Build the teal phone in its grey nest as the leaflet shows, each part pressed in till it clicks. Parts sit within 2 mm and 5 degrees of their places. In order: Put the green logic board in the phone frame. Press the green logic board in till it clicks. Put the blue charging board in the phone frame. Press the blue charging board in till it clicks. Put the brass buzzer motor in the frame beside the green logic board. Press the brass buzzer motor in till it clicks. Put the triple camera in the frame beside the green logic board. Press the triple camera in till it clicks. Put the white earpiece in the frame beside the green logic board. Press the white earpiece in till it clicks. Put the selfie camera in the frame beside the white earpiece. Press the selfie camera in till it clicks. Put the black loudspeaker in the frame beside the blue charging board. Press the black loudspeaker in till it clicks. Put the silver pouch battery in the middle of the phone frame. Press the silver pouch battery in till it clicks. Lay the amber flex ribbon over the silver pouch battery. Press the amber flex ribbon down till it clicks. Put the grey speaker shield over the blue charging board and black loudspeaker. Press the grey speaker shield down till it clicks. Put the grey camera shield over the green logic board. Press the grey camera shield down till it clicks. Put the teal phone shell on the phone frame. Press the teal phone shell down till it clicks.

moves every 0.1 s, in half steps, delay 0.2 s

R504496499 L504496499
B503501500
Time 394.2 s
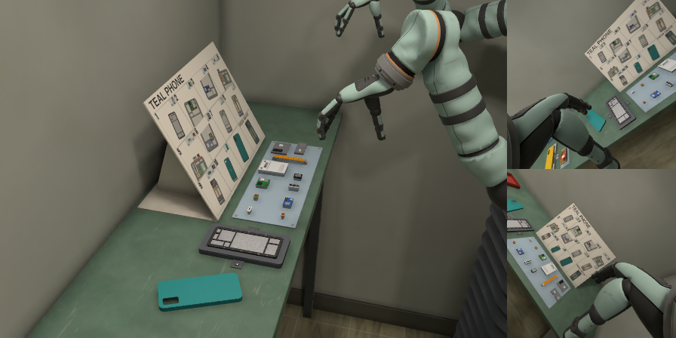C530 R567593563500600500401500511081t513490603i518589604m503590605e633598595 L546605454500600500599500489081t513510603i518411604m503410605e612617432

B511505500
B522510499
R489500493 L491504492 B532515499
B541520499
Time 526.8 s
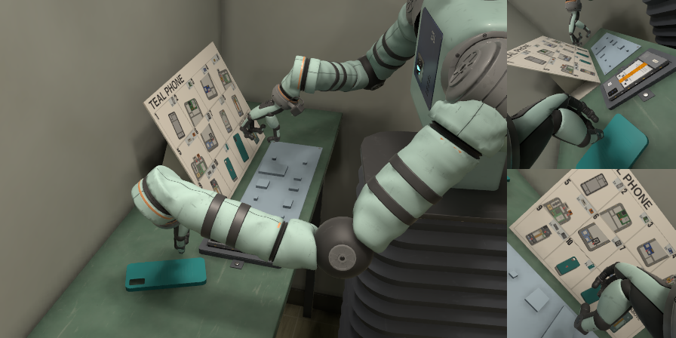C530 R509652535501600501403501525019t514518591i514561591m505536562e581624582 L471660446500600500502500400005t513469604i518445606m504458605e537627404

L497498497500498500500t500514500i500492500m500483500
L494500494500496500500t500519500i500486500m500479500
L491504492500494500500t500520500i500482500m500480500
L487506492500494500500t500520500i500481500m500480500
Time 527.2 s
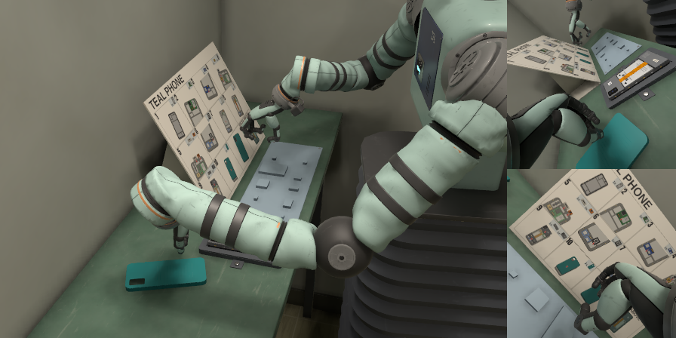C530 R509652535501600501403501525019t514518591i514561591m505536562e581624582 L470661446500600500503500400011t513472605i518447606m503450605e537627404

L487506492501492502500t500520500i500481500m500481500
L487506492499492503500t500518499i500483499m500482499
L489508491498494501500
L489508491500494500500
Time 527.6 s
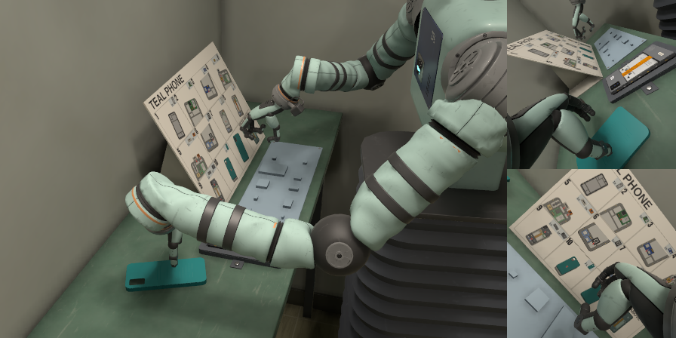C530 R509652535501600501403501525019t514518591i514561591m505536562e581624582 L467662444500600501508501400057t513495605i518425606m503426606e536626405

L491510492500494500500t500503500m500498500
L494508494
L495508497500498500500
L497508497500496500500
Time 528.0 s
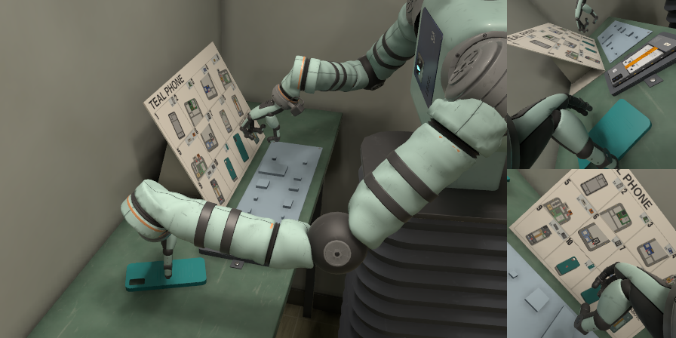C530 R509652535501600501403501525019t514518591i514561591m505536562e581624582 L464665443500600500512500401080t513507604i518414605m503414605e535625405

L497508497
L499512498
L502514499
L502516499
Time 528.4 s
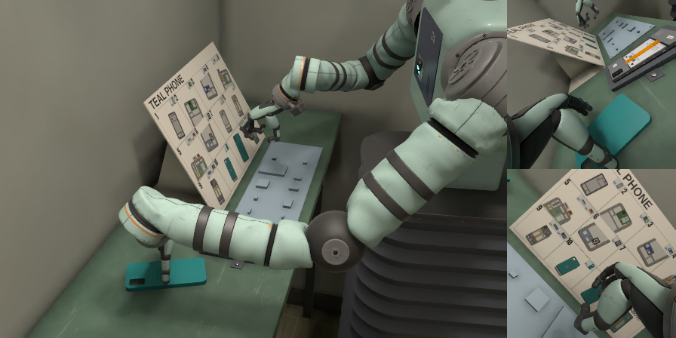C530 R509652535501600501403501525019t514518591i514561591m505536562e581624582 L463667442500600500514500401081t513508604i518414605m503414605e534625405

L502514499
L502510499
L502506499
L502504499
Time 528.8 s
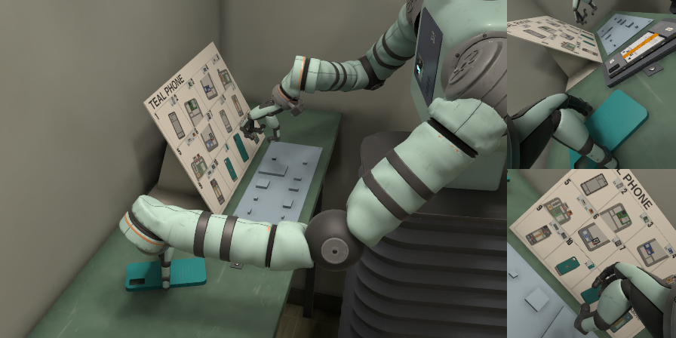C530 R509652535501600501403501525019t514518591i514561591m505536562e581624582 L463671442500600500514500401081t513508604i518414605m503414605e534625406

hold
L502496499
Lt500496500i500504500m500504500
Lt500494500i500507500m500506500
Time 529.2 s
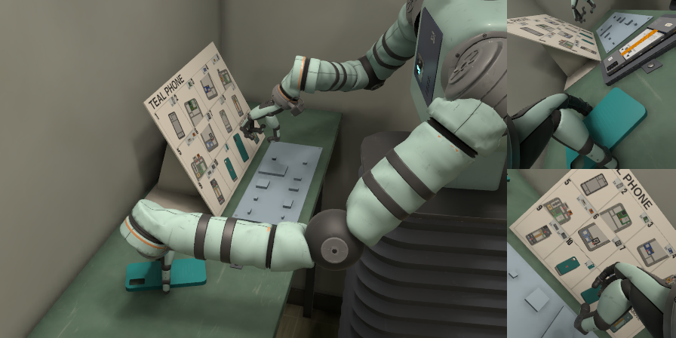C530 R509652535501600501403501525019t514518591i514561591m505536562e581624582 L463673442500600500514500401081t513508604i518414605m503414605e534625407

hold
Lt500495500i500506500m500506500
Lt500495500i500506500m500506500
Lt500499500i500502500
Lt500497500i500502500m500501500
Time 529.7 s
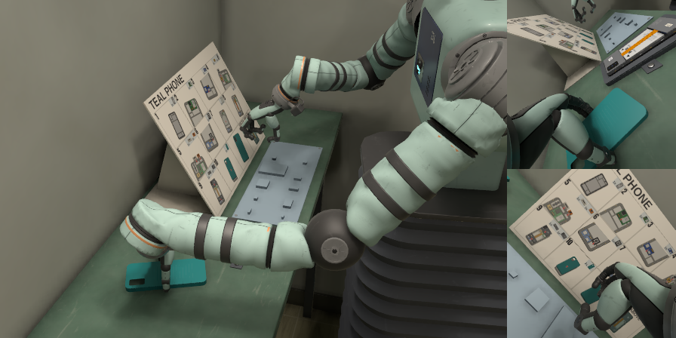C530 R509652535501600501403501525019t514518591i514561591m505536562e581624582 L463673442500600500514500401068t513501604i518422605m503421605e534625406

Lt500490501i500506501m500501500
Lt500483501i499510501m500503500
Lt500480500i499512500m500506500
Li499513500
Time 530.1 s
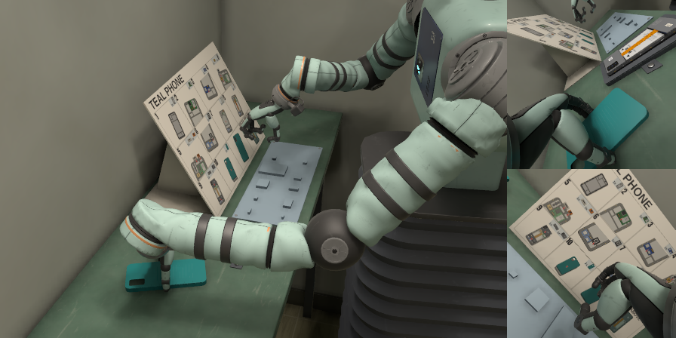C530 R509652535501600501403501525019t514518591i514561591m505536562e581624582 L463673442500600500514500401066t513501604i518423605m503422605e534625406

Li500513500
Lt501482500
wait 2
L502484499
L504470501501502502500
L515454506500508500500
L526444514500514500500
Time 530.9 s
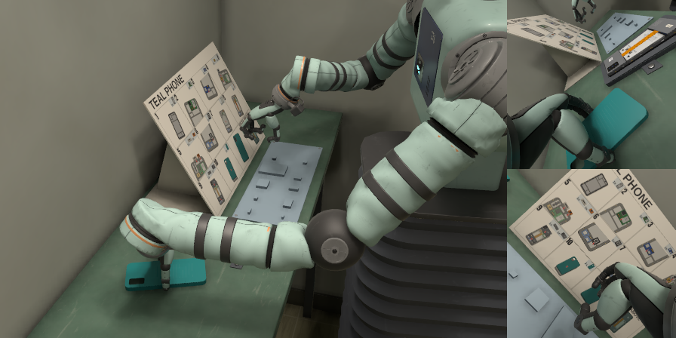C530 R509652535501600501403501525019t514518591i514561591m505536562e581624582 L463671442500600500514500401064t512500604i518423605m503422605e535625406

L547448526500518500500
L568460538500522500500
L581474546502524499500e534526506
L584486550501524497500e535526509
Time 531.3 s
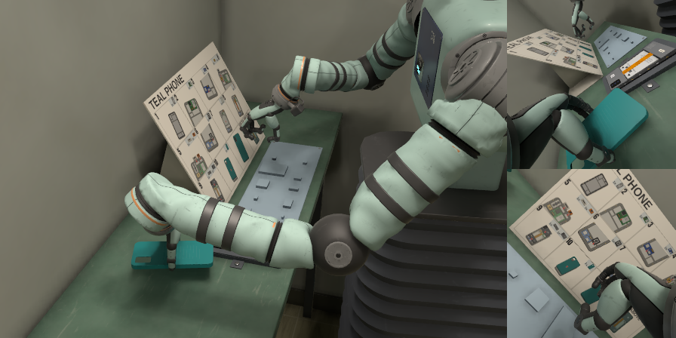C530 R509652535501600501403501525019t514518591i514561591m505536562e581624582 L468661445499600500505500400064t512500604i518423605m503422605e536627404

L585494552501524497500e532524508
L584498550501524497500e532522508
L577502546501522497500
L566506539500518500500
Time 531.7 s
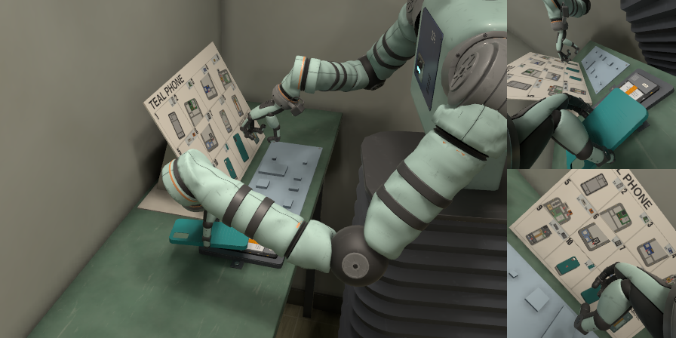C530 R509652535501600501403501525019t514518591i514561591m505536562e581624582 L486658456499600500488500401064t512500604i518423605m503422605e544632405

L544514523500514500500
L523520511501508497500
L508514504e501500497
hold
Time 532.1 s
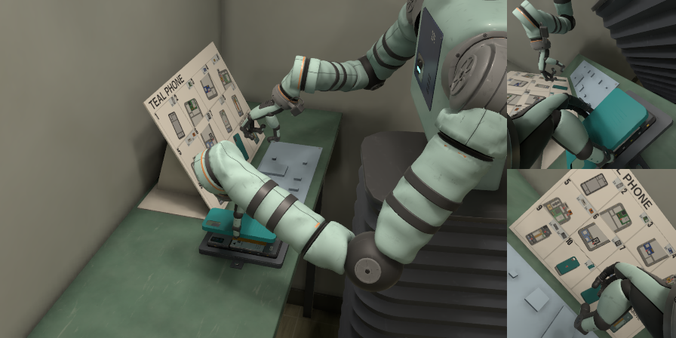C530 R509652535501600501403501525019t514518591i514561591m505536562e581624582 L499660464499600500474499403064t512500604i518423605m503422605e550636407

L502498499
hold
hold
hold
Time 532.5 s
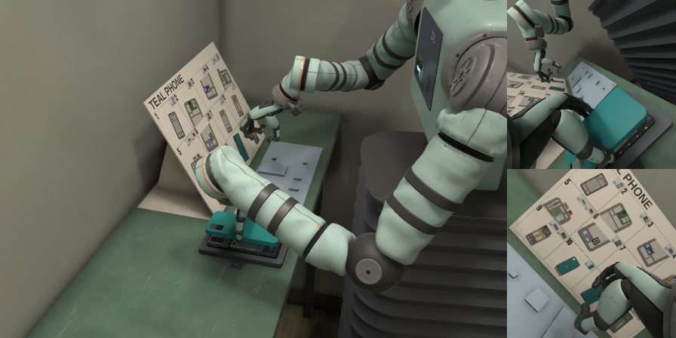C530 R509652535501600501403501525019t514518591i514561591m505536562e581624582 L500662465500600500473500404064t512500604i518423605m503422605e551636406

L501508497
L503518497
L504520499499498498500t502482500
L504518499e503500495
L502514499e498498488
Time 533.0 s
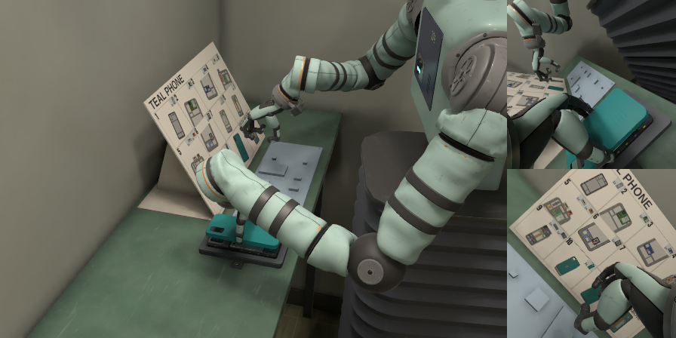C530 R509652535501600501403501525019t514518591i514561591m505536562e581624582 L500664464500600500473500404064t512500604i518423605m503422605e551636407

L501510497e496498489
L501506497e498500494
L502504499t501486500i499510500m500504500e502500499
Lt500495500i500503500m500502500
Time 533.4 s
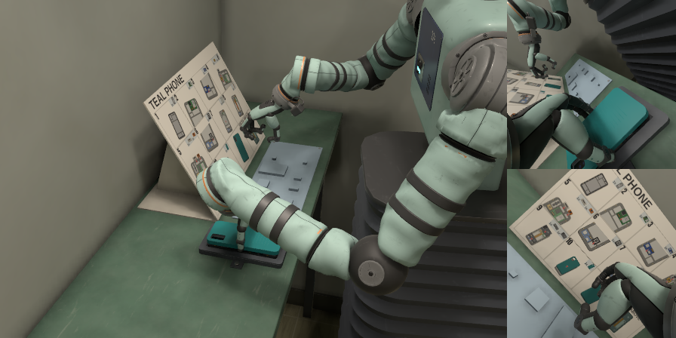C530 R509652535501600501403501525019t514518591i514561591m505536562e581625582 L501668465501600500474500403064t513500604i518423605m503423605e551636405

L502498499t500501500i500499500m500499500
Lt500501500i500498500m500498500
Lt500501500i500498500m500498500
Lt500502500i500498500m500497500
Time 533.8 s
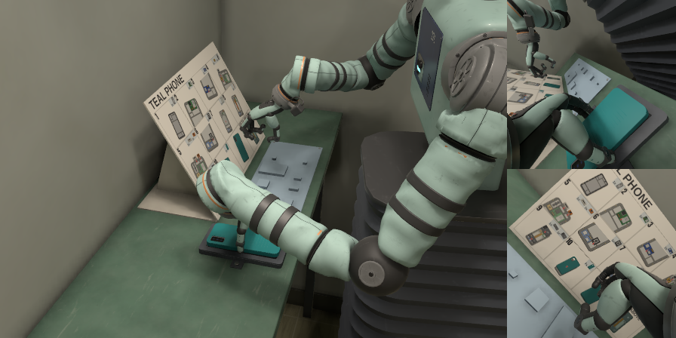C530 R509652535501600501403501525019t514518591i514561591m505536562e581624582 L500669464501600500474500403067t513502604i518422605m503422605e552636405

Lt500504500i500496500m500496500
hold
Lt500501500i500497500
hold
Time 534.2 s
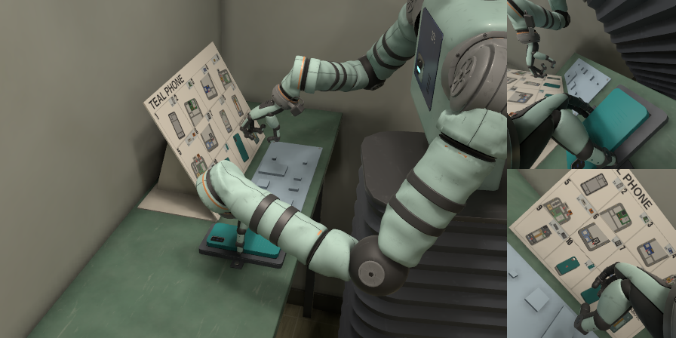C530 R509652535501600501403501525019t514518591i514561591m505536562e581624582 L500669464501600500474500403072t513504604i518420605m503419605e552636405

L502496499
L502486499
L503476497498500501500
L501476489492500503500
L498480482489500504500
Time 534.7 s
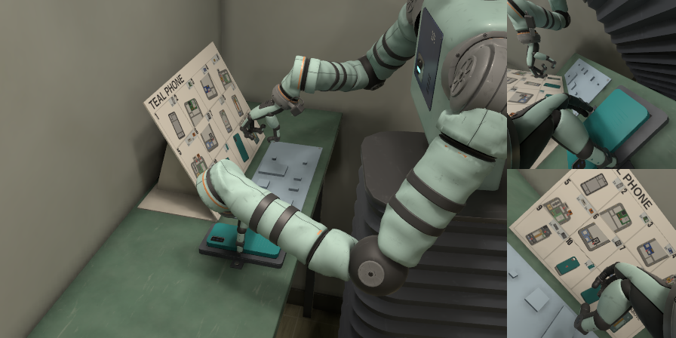C530 R509652535501600501403501525019t514518591i514561591m505536562e581624582 L500667464501600500474500403075t513505604i518417605m503417605e551636404

L494488470485500505500
L491494461481500506500
L492496465485500505500
L495498472491500503500
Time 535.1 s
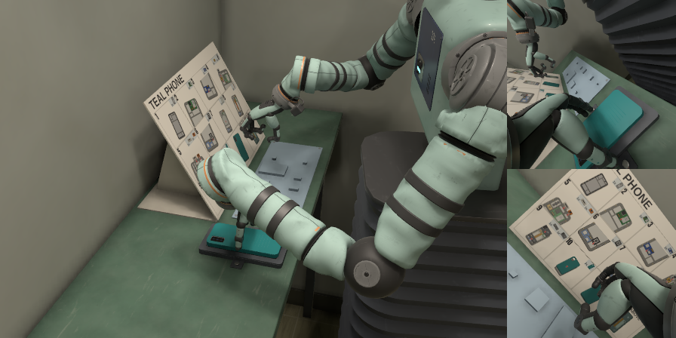C530 R509652535501600501403501525019t514518591i514561591m505536562e581624582 L500664460498600492474492404075t513505604i518417605m503417605e549634401

L499498484494500502500
hold
hold
hold
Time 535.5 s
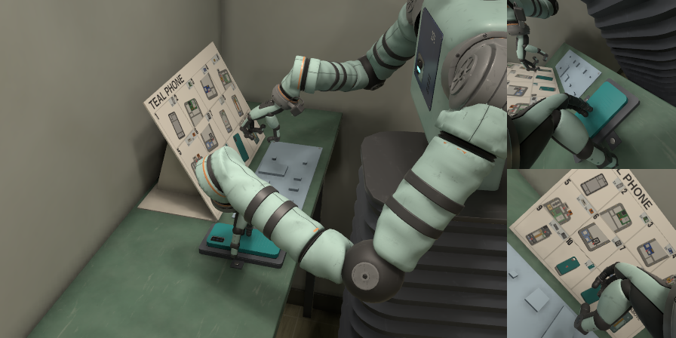C530 R509652535501600501403501525019t514518591i514561591m505536562e581624582 L498664454495599483475483405075t513505604i518417605m503417605e547633398

L502502499
L502512499
L502520499
L501524497
L501528496m500498501
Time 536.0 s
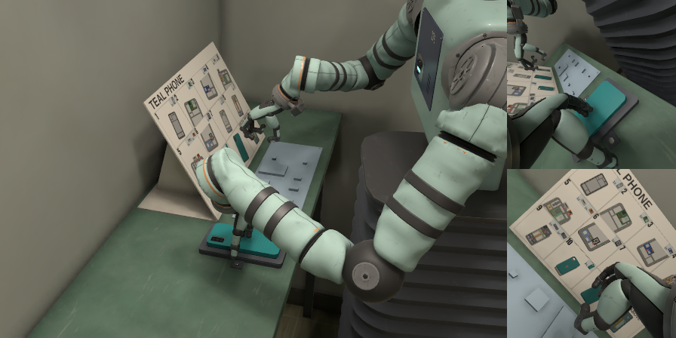C530 R509652535501600501403501525019t514518591i514561591m505536562e581624582 L498666454495599483474483405075t513505604i518417605m503418605e548633398

L501528497
Lm500497501
L501524497m500496501
hold
